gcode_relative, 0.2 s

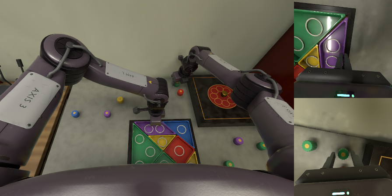R 672 -212 832, 24 7 -97, 27 -96 0, 50. L 410 -49 833, 0 0 -100, 100 0 0, 4. Base. Camera 128 -4 1499, 54 -1 -84, -3 -100 0

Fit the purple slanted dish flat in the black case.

T1 G91 G1 X-0.1 Y0.0 Z0.0 A0.0 B-0.4 C0.0 S32.4
T2 G91 G1 X0.2 Y0.2 Z-0.6 A0.0 B0.0 C0.0 S43.5
